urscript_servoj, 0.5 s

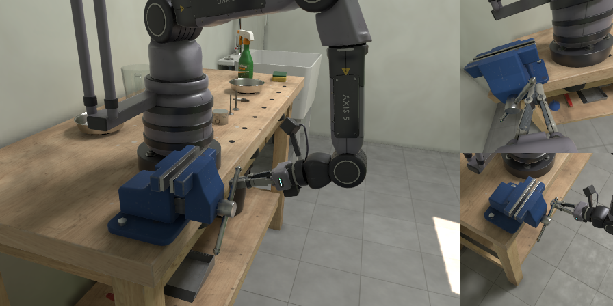R joints 23 74 97 -22 79 -4, 207 -167 952, -94 0 -34, 0 100 0, 0. Camera 392 -751 1282, -30 86 -40, 94 34 1
servoj([0.3995, 1.2875, 1.6941, -0.3851, 1.3708, -0.0627])
rq_move(255)

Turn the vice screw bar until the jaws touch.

servoj([0.5508, 1.2456, 1.5995, -0.5198, 1.4813, -0.1521])
